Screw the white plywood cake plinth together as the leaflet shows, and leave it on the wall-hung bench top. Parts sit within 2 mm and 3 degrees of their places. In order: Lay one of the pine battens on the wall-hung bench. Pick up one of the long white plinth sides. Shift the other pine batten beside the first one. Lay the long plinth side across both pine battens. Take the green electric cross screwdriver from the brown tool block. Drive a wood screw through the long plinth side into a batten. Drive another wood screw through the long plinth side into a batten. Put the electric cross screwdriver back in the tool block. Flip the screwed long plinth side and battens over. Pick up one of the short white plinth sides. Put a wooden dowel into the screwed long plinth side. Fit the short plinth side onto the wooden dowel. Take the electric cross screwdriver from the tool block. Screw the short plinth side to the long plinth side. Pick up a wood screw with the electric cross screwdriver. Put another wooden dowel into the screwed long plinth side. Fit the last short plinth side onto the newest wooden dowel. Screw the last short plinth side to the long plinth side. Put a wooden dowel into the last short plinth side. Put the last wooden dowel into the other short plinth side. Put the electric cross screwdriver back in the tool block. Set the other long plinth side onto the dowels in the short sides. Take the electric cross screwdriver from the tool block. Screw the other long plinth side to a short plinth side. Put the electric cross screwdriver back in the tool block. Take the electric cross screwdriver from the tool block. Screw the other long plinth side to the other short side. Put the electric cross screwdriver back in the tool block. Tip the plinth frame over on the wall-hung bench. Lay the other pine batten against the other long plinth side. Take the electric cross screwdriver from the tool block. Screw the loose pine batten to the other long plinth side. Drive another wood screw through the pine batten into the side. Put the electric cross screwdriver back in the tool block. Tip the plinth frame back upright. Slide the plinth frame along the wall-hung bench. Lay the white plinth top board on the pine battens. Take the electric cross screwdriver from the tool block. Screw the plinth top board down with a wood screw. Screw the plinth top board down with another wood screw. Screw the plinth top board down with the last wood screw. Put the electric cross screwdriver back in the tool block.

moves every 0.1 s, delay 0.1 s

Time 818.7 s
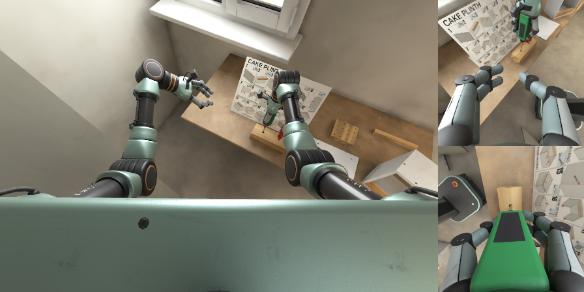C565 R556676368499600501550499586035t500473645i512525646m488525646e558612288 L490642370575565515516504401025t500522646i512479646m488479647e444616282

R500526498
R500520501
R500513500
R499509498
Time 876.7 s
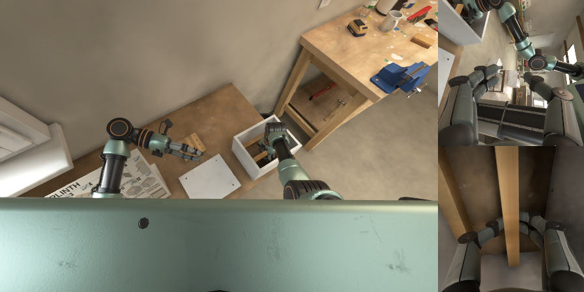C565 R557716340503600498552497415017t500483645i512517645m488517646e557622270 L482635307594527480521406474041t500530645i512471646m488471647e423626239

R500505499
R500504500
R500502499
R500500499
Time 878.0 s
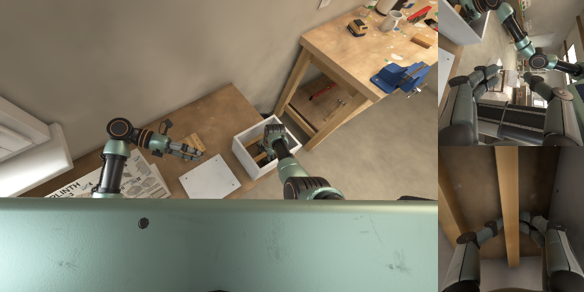C565 R557719340503600498552497414023t500480645i512520646m488520646e557621272 L482635307594527480521406474041t500530645i512471646m488471647e423626239

Rt500492500i500507501m500507501
hold
hold
Ri500501500m500501500
hold
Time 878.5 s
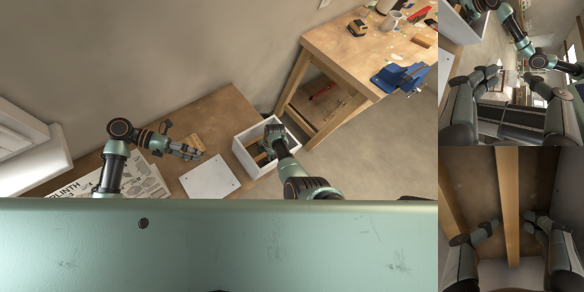C565 R557719340503600498552497414041t500470645i512529646m488529647e557621272 L482635307594527480521406474041t500530645i512471646m488471647e423626239

hold
R500491499t500492500i500508500m500508500
R500484499500499500500t500484500i500516500m500516500
R500481499500495500500
R500483499500491500500t500490500
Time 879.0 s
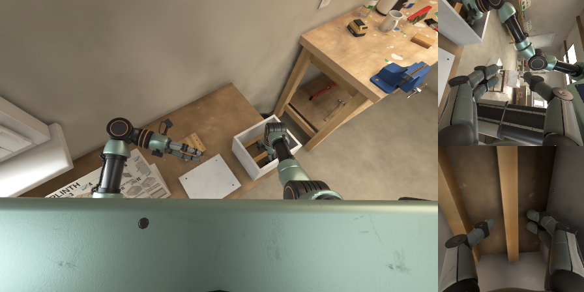C565 R557714340503600498554497416066t500458645i512541647m488541647e557623268 L482635307594527480521406474041t500530645i512471646m488471647e423626239

R500490499500486500500
R500496500500482500500
R500499500500481501500
R500499500500481501500
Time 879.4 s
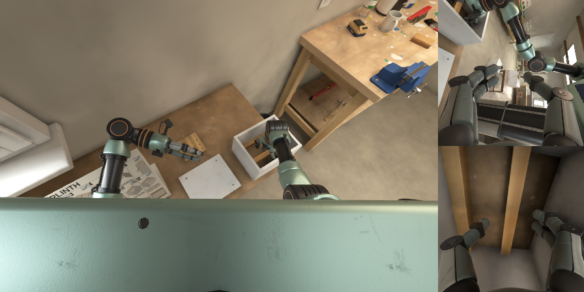C565 R557711340503600499570497429073t500454645i512544646m488544647e557623267 L482635307594527480521406474041t500530645i512471646m488471647e423626239

R500499499499481500500
R500499499500481500500
R500499499500481501500
R500499499500481501500
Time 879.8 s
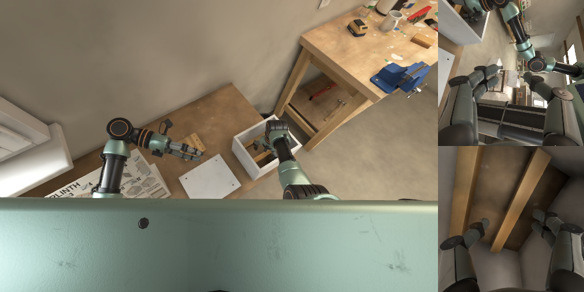C565 R557711340503600499587497452073t500454645i512544646m488544647e557623267 L482635307594527480521406474041t500530645i512471646m488471647e423626239

R500499500500481500500
R500499500500481500500
R500499500500481501500
R500498499500481501500
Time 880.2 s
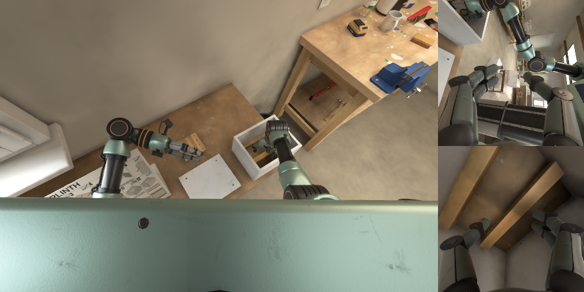C565 R557711341502600500598498481073t500454645i512544646m488544647e557623267 L482635307594527480521406474041t500530645i512471646m488471647e423626239

R500498499500481500500
R499499499500481500500
R499499500500481501500
R500499500500481501500
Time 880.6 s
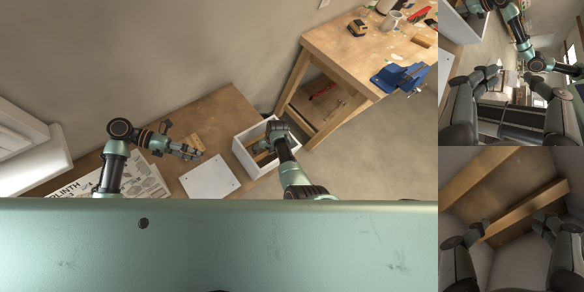C565 R557711341502600500600498506073t500454645i512544646m488544647e557623267 L482635307594527480521406474041t500530645i512471646m488471647e423626239

R501499500500481500500
R500499499500481500500
R499499499500481501500
R499499499500481501500
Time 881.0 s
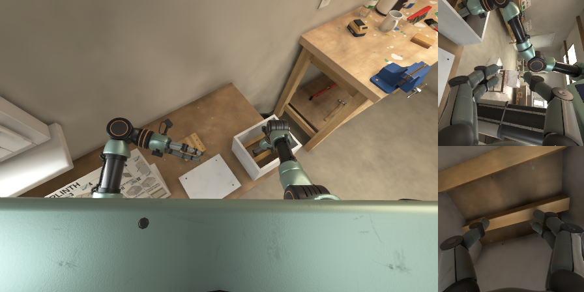C565 R557711341501600500594499534073t500454645i512544646m488544647e557623267 L482635307594527480521406474041t500530645i512471646m488471647e423626239

R500499500500481500500
R500499501500483501500
R496500505505487503500
R494503510509491505500
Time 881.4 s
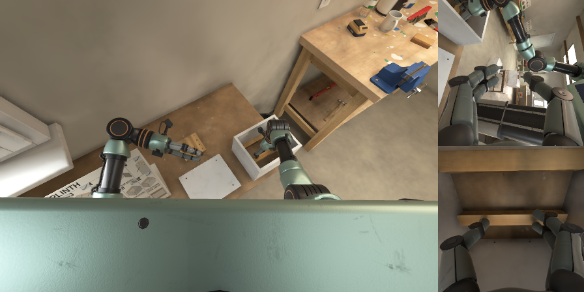C565 R556711342499600501582500558073t500454645i512544646m488544647e557623267 L482635307594527480521406474041t500530645i512471646m488471647e423626239

R494511509509496505500
R496517506507499504500
R503516495501500501500
R510510485495500497500
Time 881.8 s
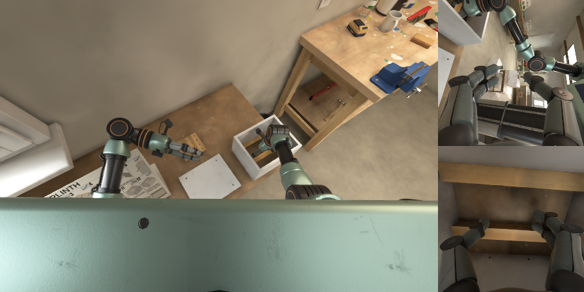C565 R554717345493599511578499562074t500454645i512544646m488545647e559623267 L482635307594527480521406474041t500530645i512471646m488471647e423626239

R513505479492500495500
R512502478491500494500
R510500481493500495500
R508499485494500497500
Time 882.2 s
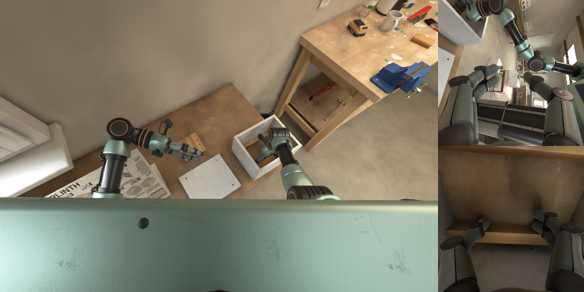C565 R559719337500600500578500562074t500454645i512544646m488545647e559623266 L482635307594527480521406474041t500530645i512471646m488471647e423626239

R507499489495500498500
R504499494497500498500
R502499497
R500499498
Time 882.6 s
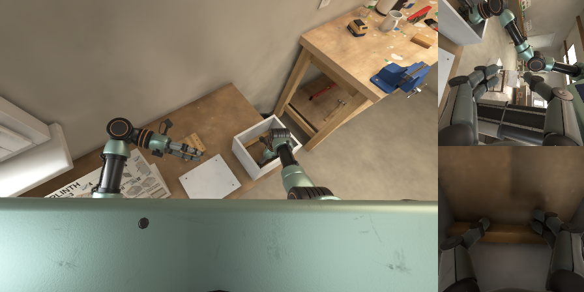C565 R561719333503600495578501562074t500454645i512545646m488545647e559624266 L482635307594527480521406474041t500530645i512471646m488471647e423626239

hold
hold
R498494502
R497487504
R498476504
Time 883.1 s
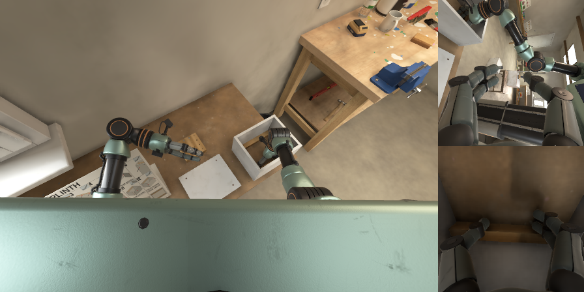C565 R561718334503600495578501562074t500454645i512545646m488545647e559624266 L482635307594527480521406474041t500530645i512471646m488471647e423626239

R499466500
R500457499
R500454499
R500452499
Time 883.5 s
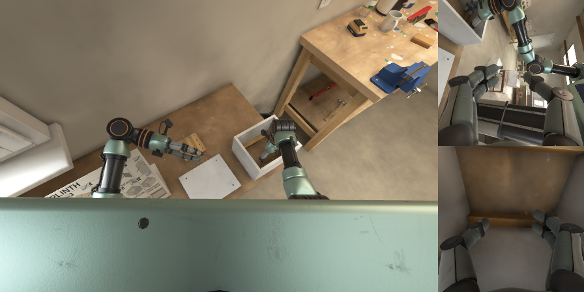C565 R560703335503600495578501562074t500454645i512545646m488545647e559625261 L482635307594527480521406474041t500530645i512471646m488471647e423626239

R501450499
R504451499501500500500
R508452498502500500500
R514454495504500499500
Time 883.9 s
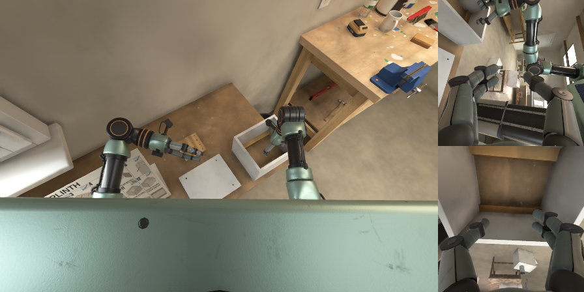C565 R561682334503600497578500562074t500454645i512545646m488545647e559626257 L482635307594527480521406474041t500530645i512471646m488471647e423626239

R519455493506500499500
R523461492507500500500
R523467492508500500500
R521473494507500499500
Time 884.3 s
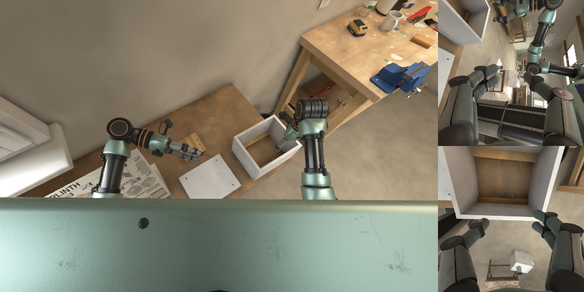C565 R571663332504600508578492562074t500454645i512545646m488545647e570626251 L482635307594527480521406474041t500530645i512471646m488471647e423626239

R516478495505500500500
R511484496504500500500
R507489497
R504494498
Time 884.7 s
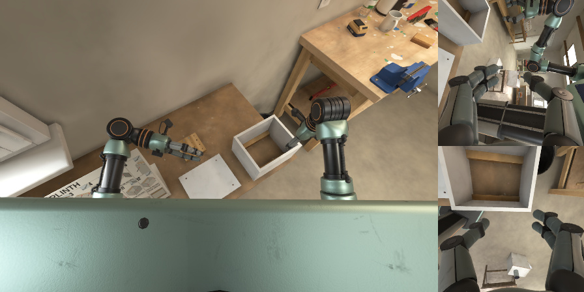C565 R575656331504599514578488561074t500454645i512545646m488545647e578625248 L482635307594527480521406474041t500530645i512471646m488471647e423626239

hold
R500499499501500500500
hold
hold
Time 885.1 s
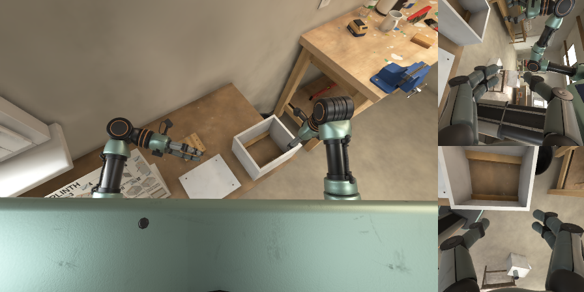C565 R576655331504599515578488561074t500454645i512545646m488545647e580625248 L482635307594527480521406474041t500530645i512471646m488471647e423626239

hold
B500495505
B501487513
B503477522
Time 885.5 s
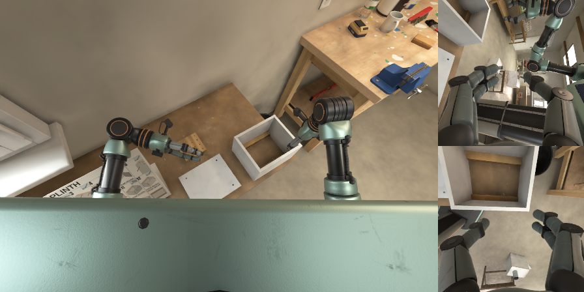C565 R577655331505599515578487561074t500454645i512545646m488545647e581625247 L483635307594527480521406474041t500530645i512471646m488471647e423626240

B504468532
B505460540
B506452548
B508445554
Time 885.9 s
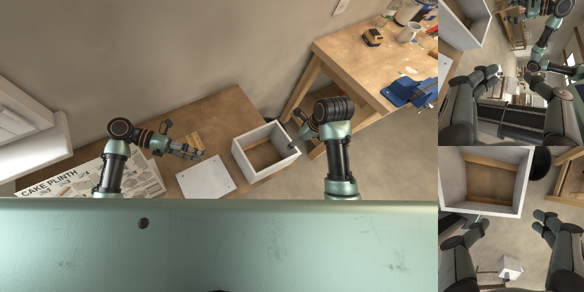C565 R576655331504599514578488561074t500454645i512545646m488545647e581625248 L483635307594527480521406474041t500530645i512471646m488471647e424626240

B509439561
B510435566
B510433568
R501500500 B511430570
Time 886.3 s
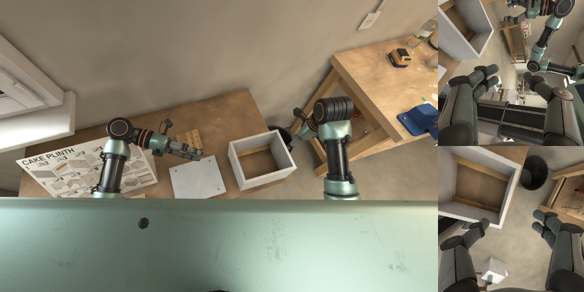C565 R576655331505599515578487561074t500454645i512545646m488545647e577625246 L482635307594527480521406474041t500530645i512471646m488471647e420626242

B511430571
B511430571
B510432568
B510436564
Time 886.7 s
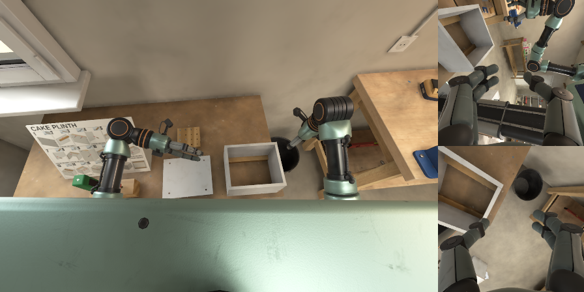C565 R576656331504599515578488561074t500454645i512545646m488545647e577625246 L482635307594527480521406474041t500530645i512471646m488471647e419626242

B509441560
B508446555
B507451549
B505460540
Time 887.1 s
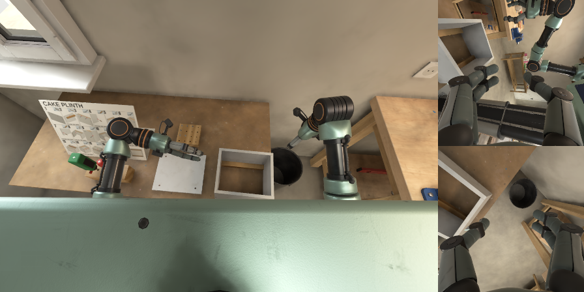C565 R576656331504599514578488561074t500454645i512545646m488545647e577625246 L482635307594527480522406474041t500530645i512471646m488471647e420626241

B504468533
B502477523
B501487513
hold
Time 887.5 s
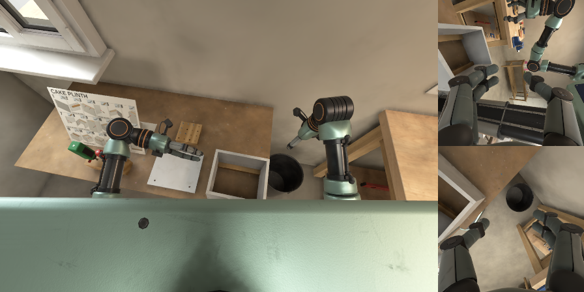C565 R575656331504599514578488561074t500454645i512545646m488545647e578625247 L482635307594527480522406474041t500530645i512471646m488471647e421626240

hold
hold
hold
hold
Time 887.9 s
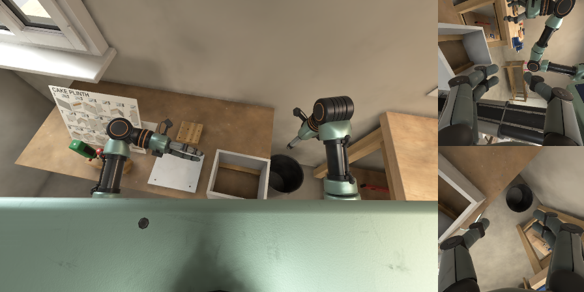C565 R576655331504599515578487561074t500454645i512545646m488545647e581625248 L483635307594527480521406474041t500530645i512471646m488471647e424626239

L495500500503500502500t500502501i500498501m500498500
L485502502506501503500t500508501i500492501m500492500
L474503503509502505500i500493500
L466505505511502507500
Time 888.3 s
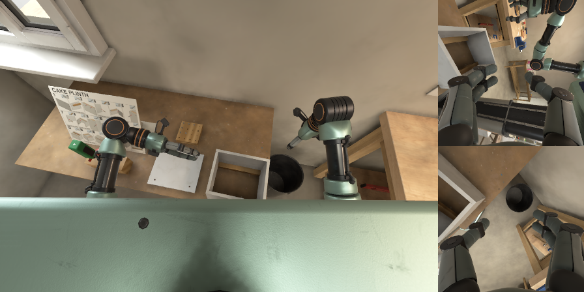C565 R576656331504599514578488561074t500454645i512545646m488545647e580625248 L478636308593531481524408469049t500534646i512467647m488467647e419625240

L460505506513502508500
L457506506515503509500i500499500
L456507507516505510500
L457507507515505510500
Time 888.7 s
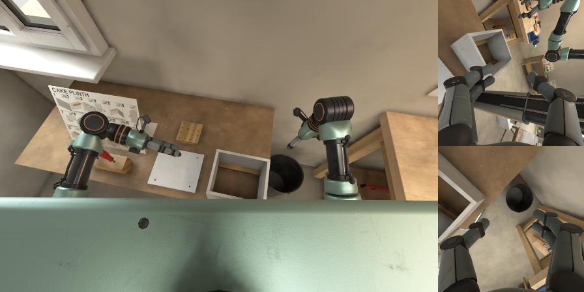C565 R576655331504599515578488561074t500454645i512545646m488545647e581625248 L459640311586548485534422447057t500538646i512464647m488464647e399617241

L458506507514506511500
L457506506514506511500
L458506506514507511500
L458506506513508511500
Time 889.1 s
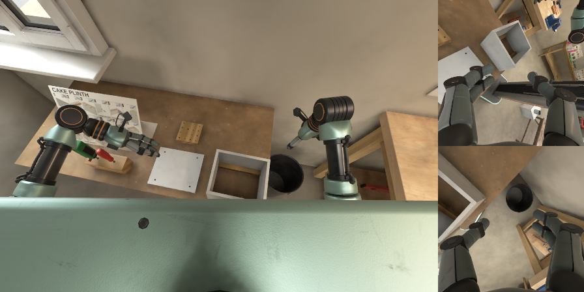C565 R576655331504599514578488561074t500454645i512545646m488545647e580625248 L442643314578562489539438432057t500538646i512464647m488464647e388609242

L458506507512508511500
L458506507512508511500
L459506507512509512500
L458507506511510512500
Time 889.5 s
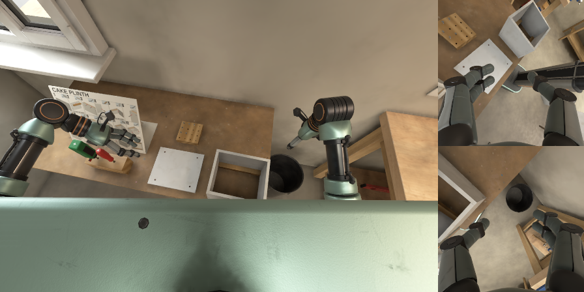C565 R576655331504599514578488561074t500454645i512545646m488545647e581625248 L421646318564577493537461416057t500538646i512464647m488464647e377597243

L458507506511511512500
L459506506510511512500
L459506507509511513500
L458506507509511513500
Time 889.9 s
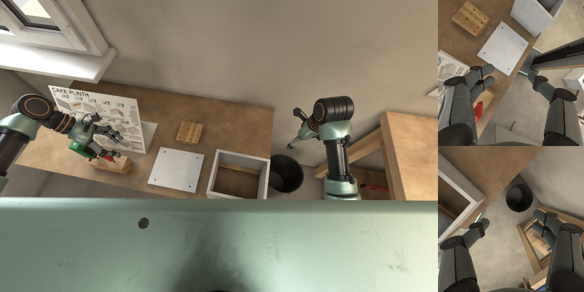C565 R576655331504599515578488561074t500454645i512545646m488545647e581625248 L405649321550586495529478407057t500538646i512464647m488464647e374593244

L459507506508512512500
L459507506507512512500
L459506507506512513500
L459506507505513514500
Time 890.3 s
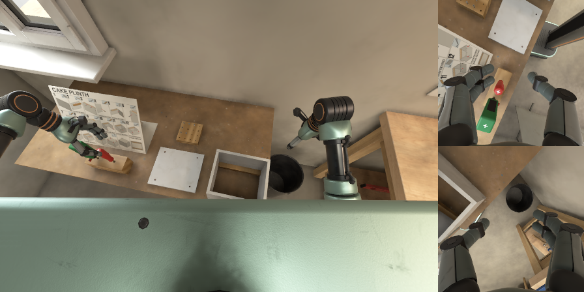C565 R576655331504599515578488561074t500454645i512545646m488545647e581625248 L384653325531595498512494401057t500538646i512464647m488464647e373590247

L461506506505512513500
L464506505504512512500
L466505505503511511500
L470505505502510510500
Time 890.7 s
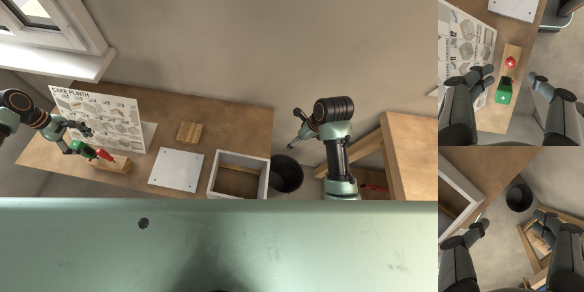C565 R576655331504599515578488561074t500454645i512545646m488545647e581625248 L369656328516599499497500400057t500538646i512464647m488464647e373590249

L475504504501508509500
L479503503501507508500
L483502502501506506500
L486501501501505505500
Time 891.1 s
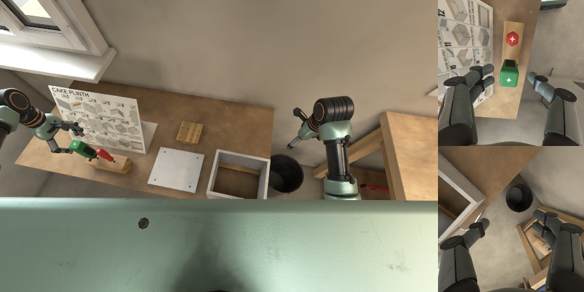C565 R576655331504599514578488561074t500454645i512545646m488545647e581625248 L358658330504600500485500401057t500538646i512464647m488464647e375592252

L490501501500503504500
L494500500500502502500
L498499500
L500499499
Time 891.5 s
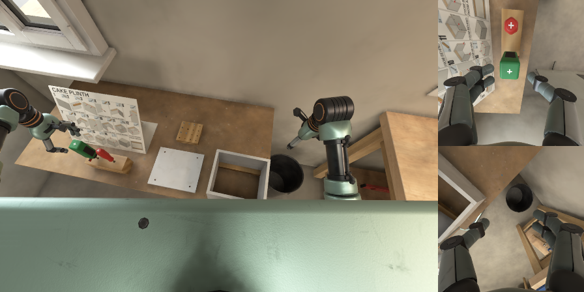C565 R576655331504599515578488561074t500454645i512545646m488545647e581625248 L354659330501600500480500402057t500538646i512464647m488464647e376593254

hold
L501499499500500501500
L501498499
hold
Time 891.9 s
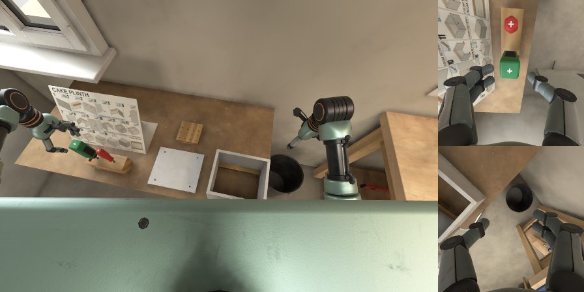C565 R576655331504599514578488561074t500454645i512545646m488545647e581625248 L354659330500600500480500402057t500538646i512464647m488464647e376593254

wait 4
L501498498
hold
hold
hold
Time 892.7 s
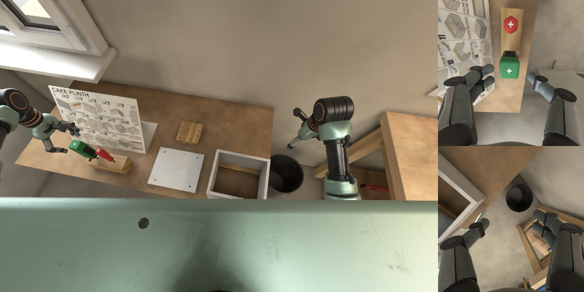C565 R576655331504599515578488561074t500454645i512545646m488545647e581625248 L354659330500600500480500402057t500538646i512464647m488464647e376593254

L501504499
L501510500500500499500
L502518500500501498500
L501523500
L501529500
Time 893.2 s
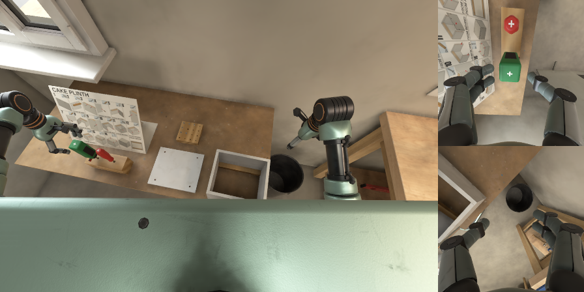C565 R576655331504599515578488561074t500454645i512545646m488545647e581625248 L354663331501600500480500402057t500538646i512464647m488464647e378595256

L501530500
L501530499
L501527499
L501523499
